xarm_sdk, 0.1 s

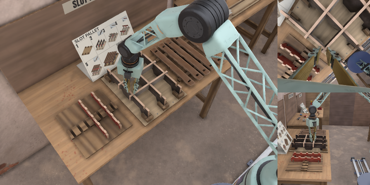R 865 121 951, -1 -1 -100, -83 -55 1, 24. Base. Camera 185 649 2171, 43 -37 -83, -64 -76 1
arm.set_servo_cartesian([864.6, 121.0, 951.1, 179.5, -0.1, -56.4])
arm.set_gripper_position(117)
base.move(0.0, 0.0, 0.0)

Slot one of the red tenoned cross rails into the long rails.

arm.set_servo_cartesian([867.0, 150.3, 949.1, 179.9, 0.0, -47.9])
base.move(0.0, 0.1, 0.0)
